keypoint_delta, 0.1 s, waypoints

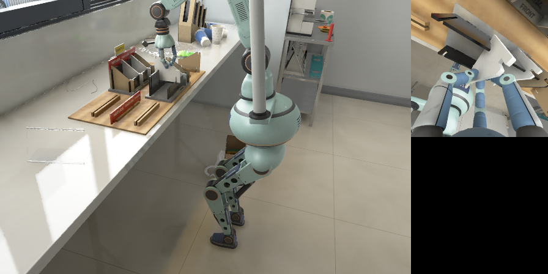R -154 547 1553, 13 99 -3, 30 -1 95, 0, tips 0 -10 145, 4 5 144, -6 5 144. Base. Camera 1544, 3 52 86, 100 -5 0

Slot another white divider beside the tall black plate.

R507509498479502476496502532t500527481i472482472m527482475 B500499500
